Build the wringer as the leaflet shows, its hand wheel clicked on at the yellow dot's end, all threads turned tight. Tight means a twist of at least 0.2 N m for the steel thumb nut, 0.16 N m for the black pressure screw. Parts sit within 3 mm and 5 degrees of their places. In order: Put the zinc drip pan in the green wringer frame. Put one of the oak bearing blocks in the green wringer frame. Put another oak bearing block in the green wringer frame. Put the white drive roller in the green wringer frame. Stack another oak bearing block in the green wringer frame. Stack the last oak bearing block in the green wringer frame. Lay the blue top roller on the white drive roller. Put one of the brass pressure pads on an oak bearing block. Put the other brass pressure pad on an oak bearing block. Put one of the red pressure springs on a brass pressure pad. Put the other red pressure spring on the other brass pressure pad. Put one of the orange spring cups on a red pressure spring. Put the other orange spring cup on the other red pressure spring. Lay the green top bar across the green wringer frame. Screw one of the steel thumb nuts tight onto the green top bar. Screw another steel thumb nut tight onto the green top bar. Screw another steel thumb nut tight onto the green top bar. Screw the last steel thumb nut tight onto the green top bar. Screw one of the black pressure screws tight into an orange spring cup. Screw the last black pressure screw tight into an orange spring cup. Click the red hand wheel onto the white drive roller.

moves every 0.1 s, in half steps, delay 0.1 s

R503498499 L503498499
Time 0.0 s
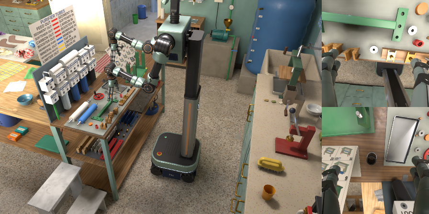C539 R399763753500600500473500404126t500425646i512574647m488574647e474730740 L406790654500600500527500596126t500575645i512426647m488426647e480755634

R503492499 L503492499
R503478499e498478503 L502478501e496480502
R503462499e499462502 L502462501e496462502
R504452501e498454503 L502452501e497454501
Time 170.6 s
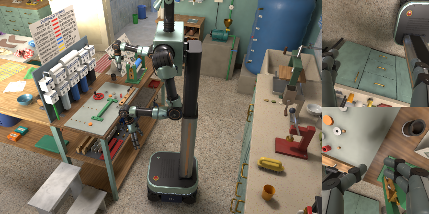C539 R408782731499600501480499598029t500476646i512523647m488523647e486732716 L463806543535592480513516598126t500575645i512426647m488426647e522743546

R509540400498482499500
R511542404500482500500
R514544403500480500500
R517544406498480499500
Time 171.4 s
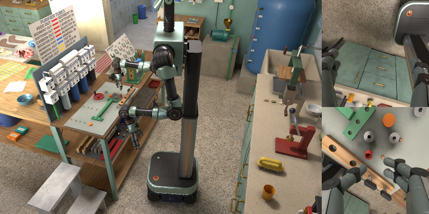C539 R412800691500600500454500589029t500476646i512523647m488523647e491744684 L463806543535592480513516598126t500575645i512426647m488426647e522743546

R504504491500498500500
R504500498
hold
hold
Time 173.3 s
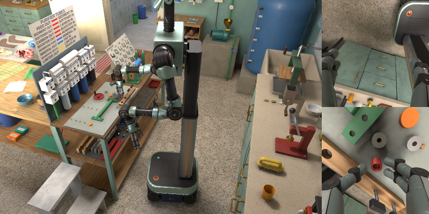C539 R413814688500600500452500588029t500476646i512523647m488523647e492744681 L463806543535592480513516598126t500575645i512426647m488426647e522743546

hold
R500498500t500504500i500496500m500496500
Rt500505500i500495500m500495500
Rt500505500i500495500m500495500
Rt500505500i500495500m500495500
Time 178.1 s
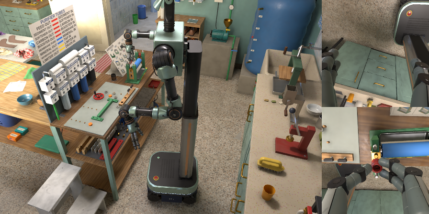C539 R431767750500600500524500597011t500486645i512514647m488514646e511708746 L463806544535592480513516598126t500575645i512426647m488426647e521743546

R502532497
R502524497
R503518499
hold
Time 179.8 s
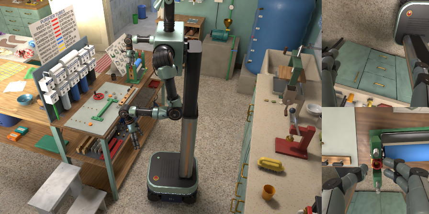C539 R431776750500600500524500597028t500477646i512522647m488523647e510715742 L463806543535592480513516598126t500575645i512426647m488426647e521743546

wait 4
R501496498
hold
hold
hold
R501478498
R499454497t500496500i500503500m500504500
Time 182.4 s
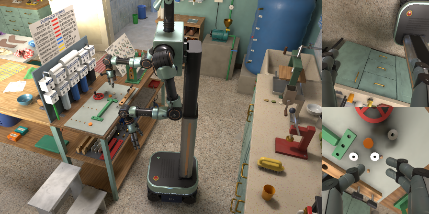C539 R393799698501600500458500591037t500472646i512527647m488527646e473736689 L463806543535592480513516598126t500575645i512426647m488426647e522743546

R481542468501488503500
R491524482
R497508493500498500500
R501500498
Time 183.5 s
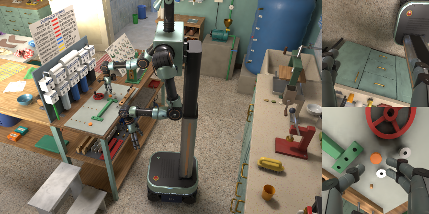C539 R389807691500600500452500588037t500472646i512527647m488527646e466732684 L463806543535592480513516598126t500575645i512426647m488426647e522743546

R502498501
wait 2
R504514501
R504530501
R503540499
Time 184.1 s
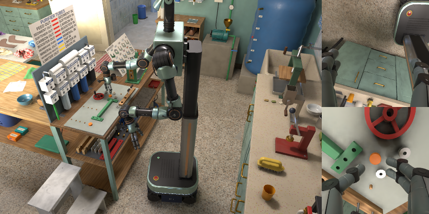C539 R389808692500600500452500588037t500472646i512527647m488527646e466732684 L463806543535592480513516598126t500575645i512426647m488426647e522743546

R501540498
R504532498
R503520499
R503510499
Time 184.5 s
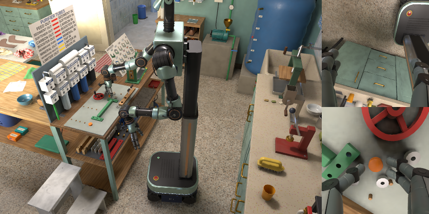C539 R389817692500600500452500588037t500472646i512527647m488527646e463729684 L463806543535592480513516598126t500575645i512426647m488426647e522743546

hold
hold
Rt500505500i500495500m500496500
Rt500506500m500495500
Rt500506500i500495500
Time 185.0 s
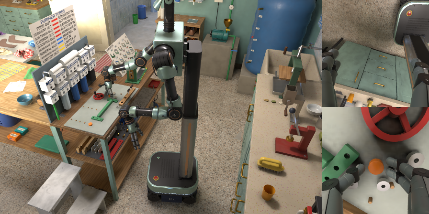C539 R389818691500600500452500588036t500473646i512526647m488526646e462729684 L463806543535592480513516598126t500575645i512426647m488426647e522743546

Rt500506500i500495500m500495500
Rt500506500i500495500m500495500
Rt500506500i500495500m500495500
Rt500501500i500498500m500495500
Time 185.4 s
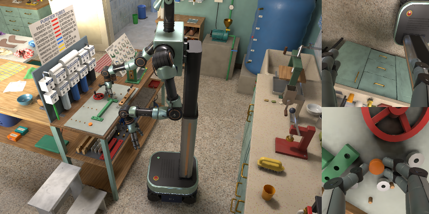C539 R389818691500600500452500588022t500481646i512520647m488520647e462729684 L463806543535592481513516598126t500575645i512426647m488426647e522743546

Rt500504498i500497499m500498499
Rt500507497i500495498m500496498
Rm500497498
Rt500507498m500496499
hold
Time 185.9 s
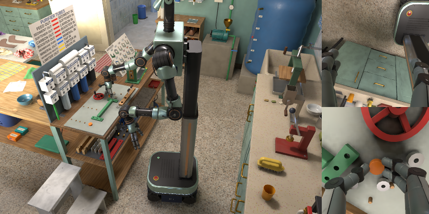C539 R389818692500600500452500588020t500482646i512519647m488519646e462729684 L463806543535592480513516598126t500575645i512426647m488426647e522743546

hold
R503478502
R504454508
R512436529502502501500
R521426552502504501500
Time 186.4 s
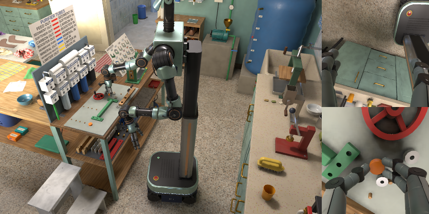C539 R389814692500600500452500588020t500482646i512519647m488520647e465731684 L463806543535592481513516598126t500575645i512426647m488426647e522743546

R527428575501506503500
R528438588499506502500
R531446598500506500500
R531450595501508498500
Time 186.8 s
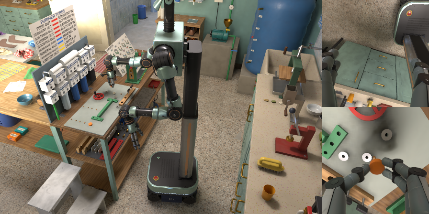C539 R394799707498600501455498589020t500482646i512519647m488520647e473735694 L463806543535592481513516598126t500575645i512426647m488426647e522743546

R531450595501508498500
R531450595500508500500
R532450593500510500500
R532448593501510498500
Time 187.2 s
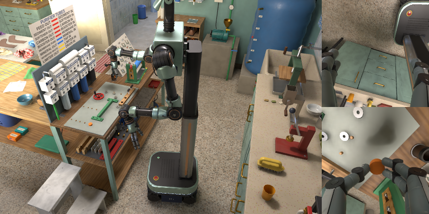C539 R400789728499600501460498592020t500482646i512519647m488520647e479732710 L463806543535592480513516598126t500575645i512426647m488426647e522743546

R533446594501510498500
R534444590501512498500
R537440589499514497500
R538440588499514497500
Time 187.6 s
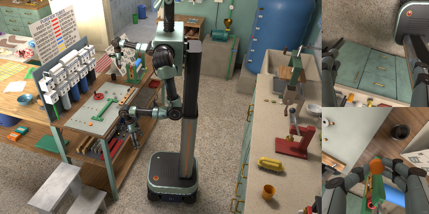C539 R407778748500600502468498595020t500482646i512519647m488520647e484725725 L463806543535592480513516598126t500575645i512426647m488426647e522743546

R539440586501514498500
R543438584501516498500
R548440580501518498500
R552442580500518500500
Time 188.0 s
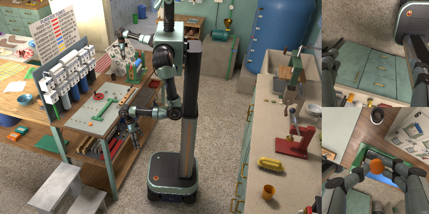C539 R415765767501600502479498598020t500482646i512519647m488520647e489715738 L463806544535592480513516598126t500575645i512426647m488426647e522743546

R557448584500520500500
R561458582500524500500
R565474579500526500500
R570490583500528500500
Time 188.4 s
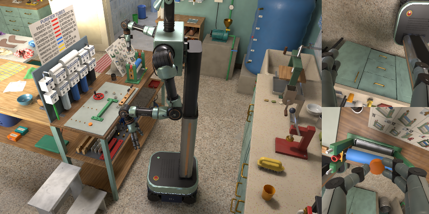C539 R427755785502600501494499600020t500482646i512519647m488520647e497703748 L463806544535592480513516598126t500575645i512426647m488426647e522743546

R566518578499526502500
R559540573501526503500
R549554564501524503500
R536558550502518501500
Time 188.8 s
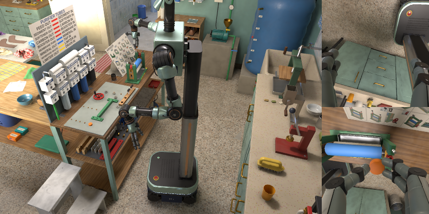C539 R441758803501600500515500599020t500482646i512519647m488520647e502696752 L463805544535592480513516598126t500575645i512426647m488426647e521743546

R521544531500512500500
R512526515
R505508503503502499500
hold
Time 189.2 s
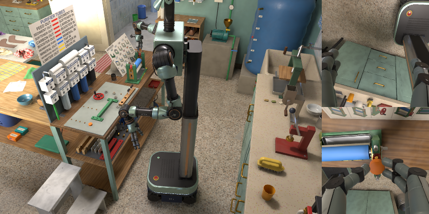C539 R446768811501600499525501597020t500482646i512519647m488520647e495698750 L463806544535592480513516598126t500575645i512426647m488426647e521743546

Ri500494498m500495498
hold
hold
hold
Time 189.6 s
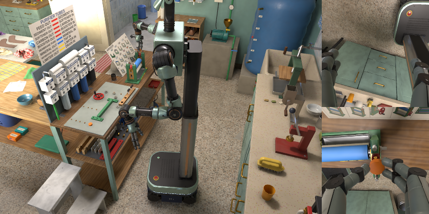C539 R447768811501600500525500597020t500482646i512519647m488519646e496699750 L463806543535592480513516598126t500575645i512426647m488426647e522743546

R501498496
R502496494
hold
hold
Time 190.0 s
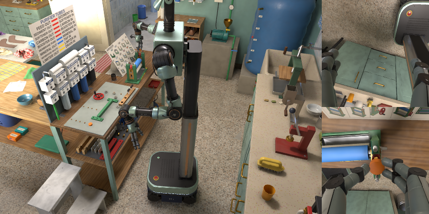C539 R446768811501600500525499597020t500482646i512519647m488519646e496699750 L463806544535592480513516598126t500575645i512426647m488426647e521743546

R502496497
hold
R502504497499500502500
R501518496
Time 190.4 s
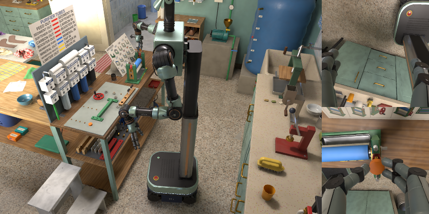C539 R446768811501600500525500597020t500482646i512519647m488519646e496699750 L463806544535592480513516598126t500575645i512426647m488426647e521743546

R501528496
R501528498
R501522498
R502516497
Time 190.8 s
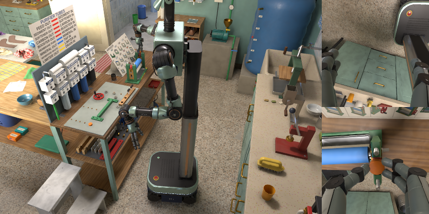C539 R446775811500600499525500597020t500482646i512519647m488519646e493700748 L463806544535592480513516598126t500575645i512426647m488426647e521743546

R502508497
R504502498
hold
hold
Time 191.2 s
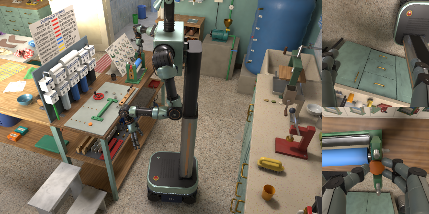C539 R446777811500600500525500597020t500482646i512519647m488519646e491701747 L463806544535592480513516598126t500575645i512426647m488426647e521743546

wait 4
R504496498
hold
hold
hold
Rt500503499i500498500m500498500
Rt500499500i500499500m500499500
Rt500498500i500502500m500502500
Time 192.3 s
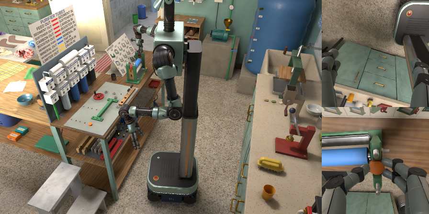C539 R446777811500600500525500597021t500482646i512520647m488520646e491701747 L463806544535592480513516598126t500575645i512426647m488426647e521743546

Rt500497500i500503500m500503500
Rt500497500i500504500m500504500
Rt500494500i500505500m500505500
Ri500503500m500502500
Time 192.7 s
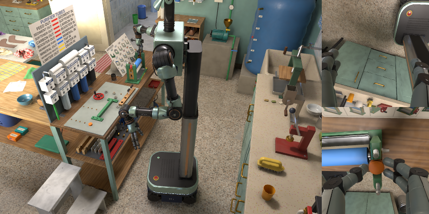C539 R446777811500600500525500597027t500478646i512523647m488523647e491701747 L463806544535592480513516598126t500575645i512426647m488426647e521743546

Rm500501500
Rt500499499
hold
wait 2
R501480498
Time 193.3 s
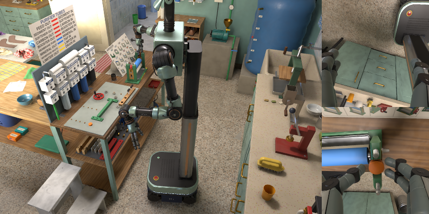C539 R446777811500600500525500597033t500474645i512525647m488525647e491701747 L463806544535592480513516598126t500575645i512426647m488426647e521743546

R502460497502498501500t500498500i500502500m500502500
R499438490500494500500
R492426480500490500500m500502500
R469450456501486498500
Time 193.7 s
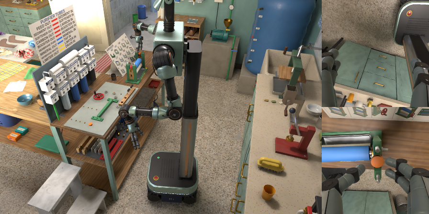C539 R445767810500600500522500598036t500472645i512526647m488526647e497699749 L463805544535592480513516598126t500575645i512426647m488426647e521743546

R451484433502480497500
R447528431502482497500
R456558444501488498500
R472568462500492500500
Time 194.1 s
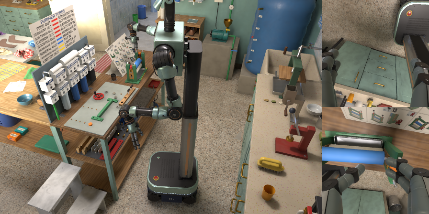C539 R436768798502600502509497600037t500472645i512527647m488527647e498702748 L463806543535592480513516598126t500575645i512426647m488426647e521743546

R487562479502494501500
R497544491
R502526494
R502508497500498500500
